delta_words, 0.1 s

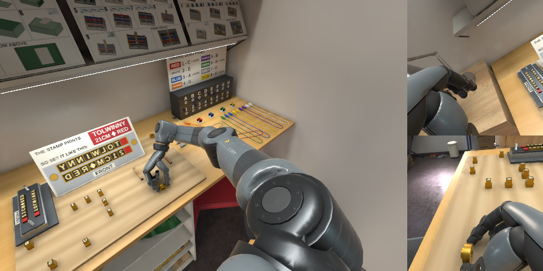R -165 597 457, 40 77 -50, -86 13 -49, 14, tips 17 25 123, 25 66 125, 6 44 74, -13 40 67. L -534 192 79, 0 100 0, 78 0 -63, 96, tips 17 13 122, 29 -106 123, 6 -107 125, -18 -107 121. Base. Head -51 38. Camera 1494, 0 61 79, 100 0 0

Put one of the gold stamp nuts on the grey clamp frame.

R right 0 close 2t500500501i500500499m500500500r500500500 L right 0 B500500500 E501500
